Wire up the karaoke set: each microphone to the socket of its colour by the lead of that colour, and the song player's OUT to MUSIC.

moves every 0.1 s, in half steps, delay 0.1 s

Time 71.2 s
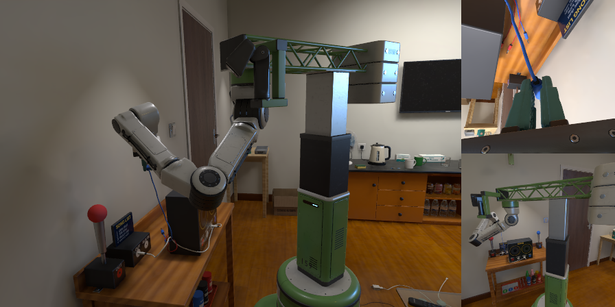C511 R423561498481585549407500464013e485559426

R508416493510494505500
R508416493512496504500e495462482
R507416491512496504500
R505416492510494505500
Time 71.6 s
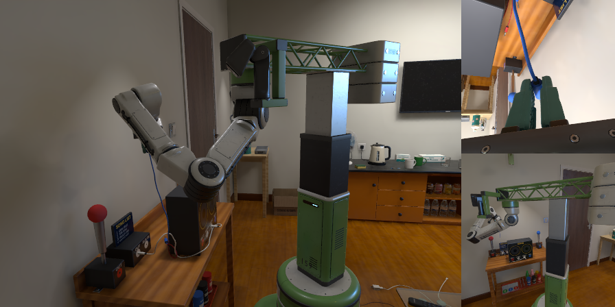C511 R425546497477581554408500461013e484552423

R506416493508494505500
R504416494508494505500
R504418494510494505500
R504420494510496505500e492452490
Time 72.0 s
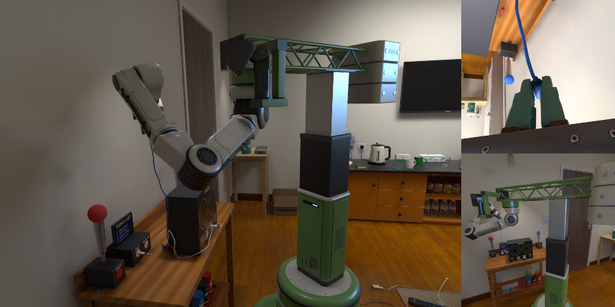C511 R426528495472576559410499457013e481542420

R502430495508496503500e496456489
R503446497505496502500e495464493
R502470499e497482497
Re499494498
